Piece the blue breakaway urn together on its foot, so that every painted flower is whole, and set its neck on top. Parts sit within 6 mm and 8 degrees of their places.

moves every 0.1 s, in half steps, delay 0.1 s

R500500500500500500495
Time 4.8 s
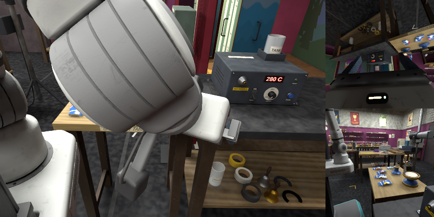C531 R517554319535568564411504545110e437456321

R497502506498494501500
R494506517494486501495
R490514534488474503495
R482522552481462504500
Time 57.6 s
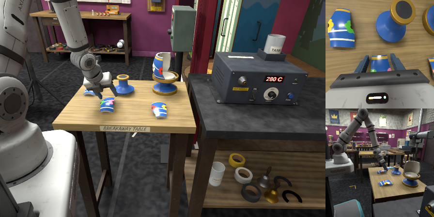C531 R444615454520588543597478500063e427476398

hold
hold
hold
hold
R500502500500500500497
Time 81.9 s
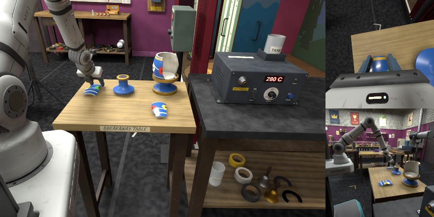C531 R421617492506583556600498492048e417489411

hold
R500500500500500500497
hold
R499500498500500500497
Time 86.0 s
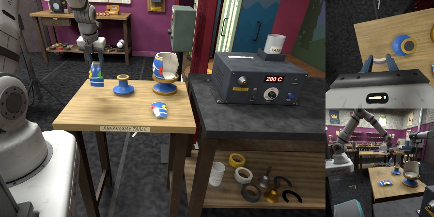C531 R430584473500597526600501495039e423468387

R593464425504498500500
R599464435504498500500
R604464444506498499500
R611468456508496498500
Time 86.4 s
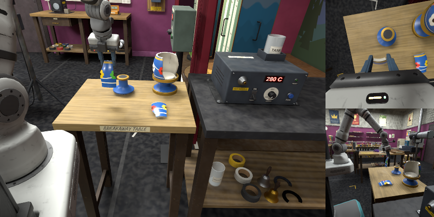C531 R449577457499596529600501497039e430461372

R615472468508496498500
R620482483506494499500
R621490497505490501500
R620496516508484502500
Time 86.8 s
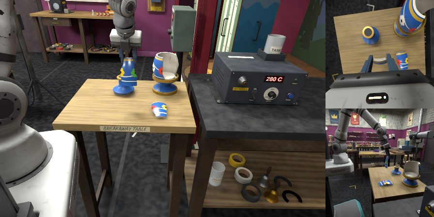C531 R473571450499594534600501501039e437460366

R617498529510478501500
R610500542510470501500
R603500549511462503500
R595500551512456505500
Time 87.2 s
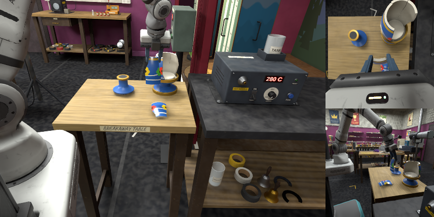C531 R497570456491592539599503517039e452467374

R585500550515454505500
R569500550515450505500
R554500552514450504500
R535500552514454504500
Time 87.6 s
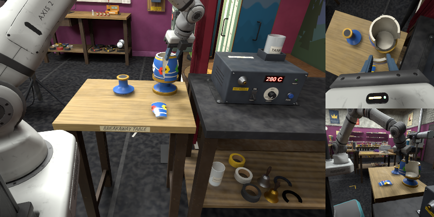C531 R515570466473587541587504549039e470483384

R519500544512460505500
R509500532509468504500
R502500520505478504500
R501500509502490503500
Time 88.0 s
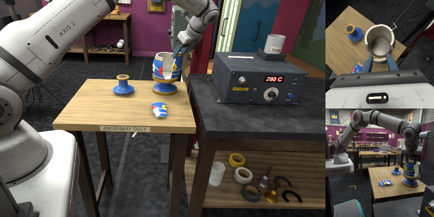C531 R520571476459583537569502573039e480499392

hold
R500498500
hold
hold
hold
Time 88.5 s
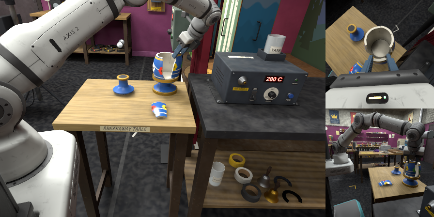C531 R520571477456582536565502576039e481502394

R497502502
R492504507499498498500
R491506508
R491508508
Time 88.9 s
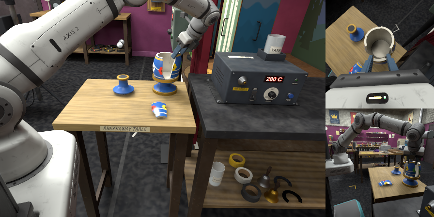C531 R519572478456583535565502576039e480502395

R492508507
R494508506
R494506506
R496506505
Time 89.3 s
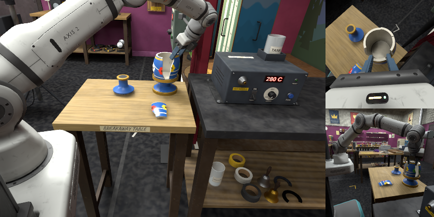C531 R518573479456583535565502576039e480503395

R497506502
R500508500
R502512499
R501514497
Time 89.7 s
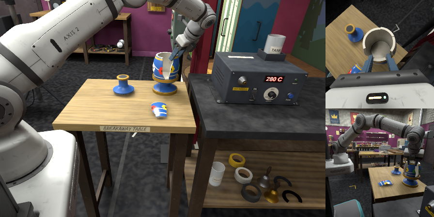C531 R517575480456583535565502576039e480503396

R501510497
hold
R500500500
hold
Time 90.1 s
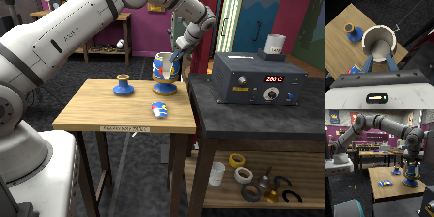C531 R518577480456583535565502576039e480504396

hold
hold
R500500500502500499510
R500500500502500499509
hold
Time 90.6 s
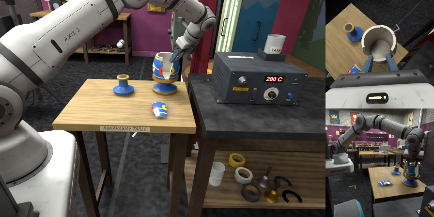C531 R518577480457583535565501576039e480503396

hold
hold
hold
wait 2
R502472496
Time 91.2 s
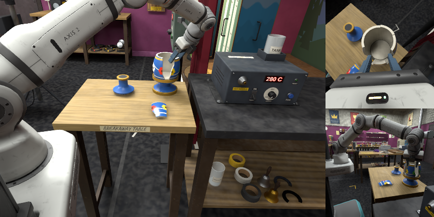C531 R518577480457583536565501576048e480503396

R506448494497502499495
R504450495494510497500
R502472499490518494495
R499482503483528491495
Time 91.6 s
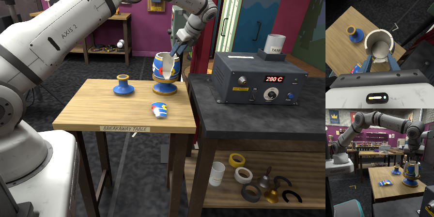C531 R518569479460584535568502573043e479500394

R500480500479536487495
R499484498476546486500
R500492500473552486495
R502500499471556487495
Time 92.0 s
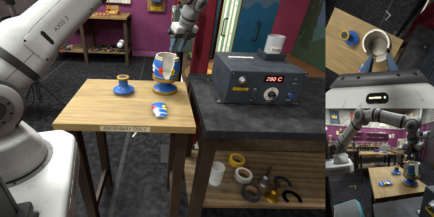C531 R518565479480593529589505546036e471492394

R500504500470558485495
R502506499470562485495
R500508500473562486495
R500510500475564485494
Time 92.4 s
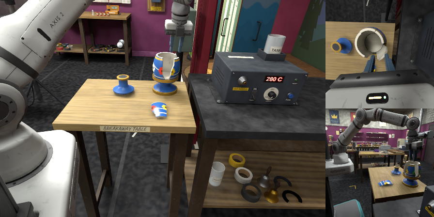C531 R519566479498599516600501509025e466490396

R501508497477564484500
R499508498479562484500
R500508500481560483500
R499510498484554484500
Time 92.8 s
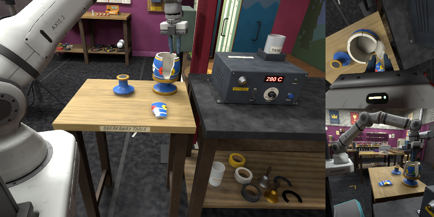C531 R519568479512599498593488465022e463494402

R499508498486548485500
R499504498490538487500
R499502498492528491500
R499500498497516495500
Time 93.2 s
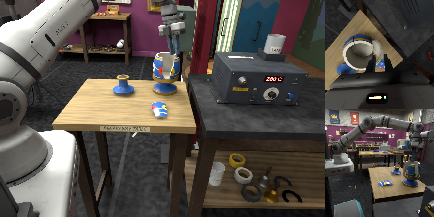C531 R519569479520597484576474440022e461500408

R502500499499506498500
hold
R500500500
hold
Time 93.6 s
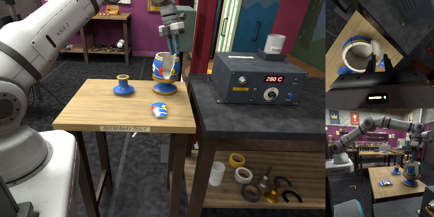C531 R519569478520596482572473436022e461502409

hold
hold
R509506495503498505500
R516512491508496509500
R517522490508496509500
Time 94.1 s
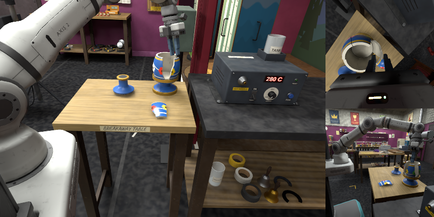C531 R520570478518597483573475437022e462502409

R510528494
R505530497
R503524498
R502512496
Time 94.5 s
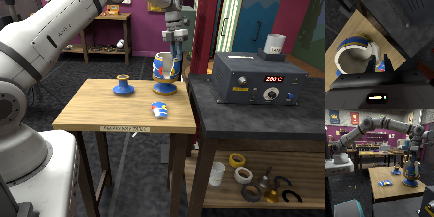C531 R522576477515598486575479437022e464502408

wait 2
R500498500500500500495
hold
R500500500500500500495
R500500500
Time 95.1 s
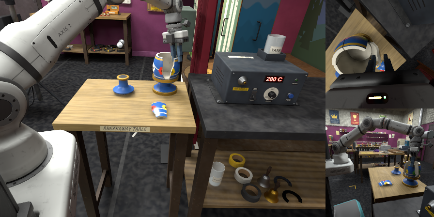C531 R522577476516598486575479437021e464502408

R500500500500500500495
hold
R500500500500500500496
hold
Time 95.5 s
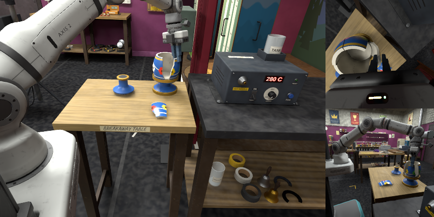C531 R522577477516598486575479437012e464503408

R500500500500500500497
hold
hold
hold
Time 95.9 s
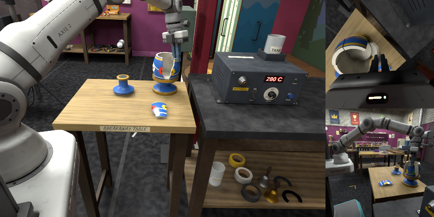C531 R522577477516598486575479438007e464503408

R497498502498502497500
R492498507494500494500
R491496512491494489500
R491496517489484485500
R496496521493468488500
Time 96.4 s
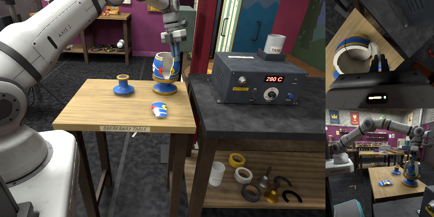C531 R521576478522596481576471441007e461504411

R504496523499454494500
R508496521502456499500
R506498515503468501500
hold
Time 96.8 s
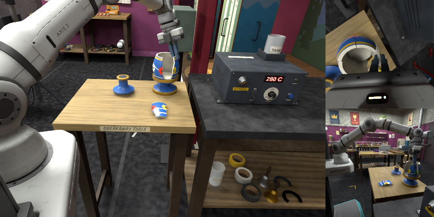C531 R521576482531594486587466463007e460503411

R499498503502496499500
hold
hold
R500498500501500502500
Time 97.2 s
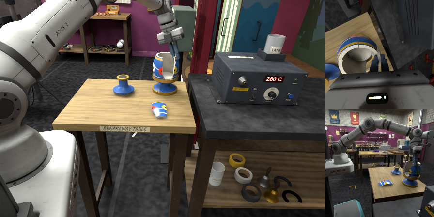C531 R521576483533594488589465469007e459502410

hold
hold
hold
R500500504501494502500
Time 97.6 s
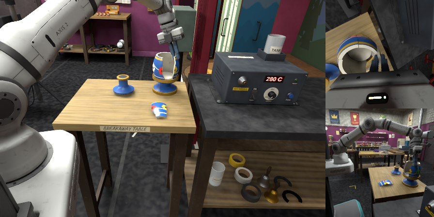C531 R522576483532594488589466470007e459502410

R501502506498486501500
R501502509498484501500
R501502509498484501500
R501502506501488502500
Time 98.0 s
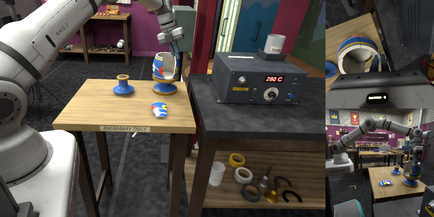C531 R522576484533594490592466480007e459503410

R500502504501492502500
hold
R498498501500498500500
hold
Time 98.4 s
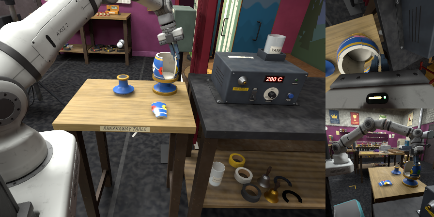C531 R522577485533594491592466483007e460503410

hold
hold
R498500501501500502509
hold
hold
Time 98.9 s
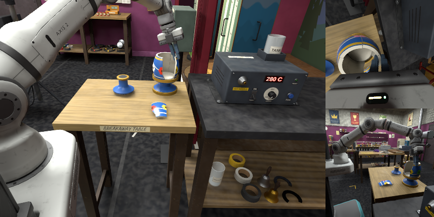C531 R522577485533594491592465483007e459502410

hold
hold
hold
R491474501
R482450501501498502540
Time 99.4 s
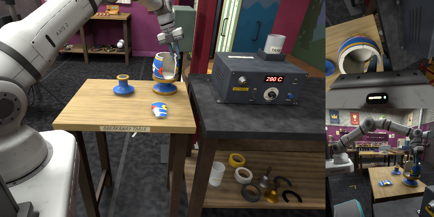C531 R522577485533594491593466483016e459502410

R482450492508492507540
R485470479515484514540
R484478456521476525540
R473480437526472533540
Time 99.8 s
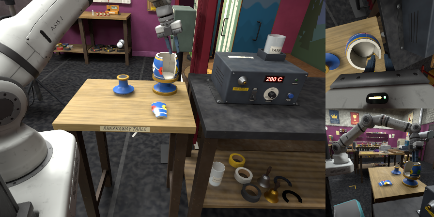C531 R519568483529596498595471487030e458494405

R465494421530470536536
R462518415535470535500
R465548423540472532500
R471572434541478527500
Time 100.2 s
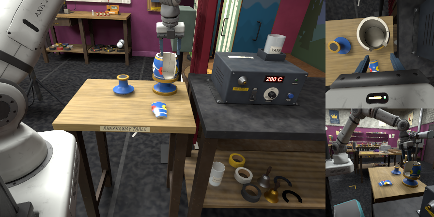C531 R512568468502597522600496505066e458477386

R475590441537486520500
R478600446536492514500
R478598450533496509500
R483592454528498504500
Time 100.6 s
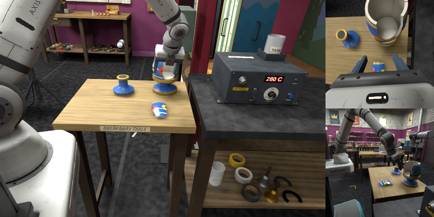C531 R506586455484587547598509517075e464475378

R485576462526500501500
R488560472524502498500
R492538482520504495500
R496522489515504494500
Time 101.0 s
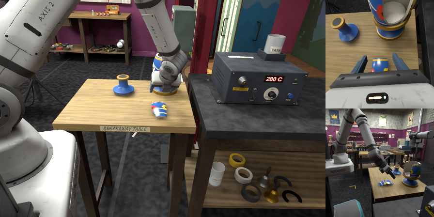C531 R502602446482576563598507519075e473481378

hold
R499502498503500498500
hold
hold
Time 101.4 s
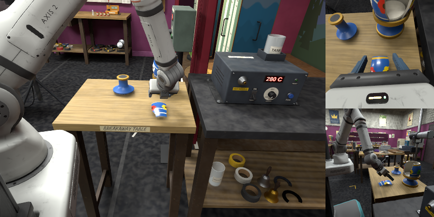C531 R502605445486571568598503517075e475482378

hold
R499508505
R498520508
R495534512500498500500
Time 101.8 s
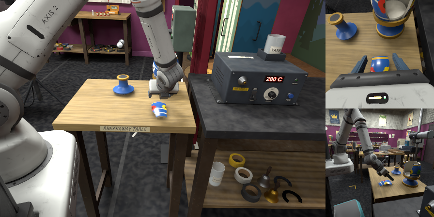C531 R501606445486571569598503517075e475483378

R493542516
R495540515
R496534509499500498500
R498522504
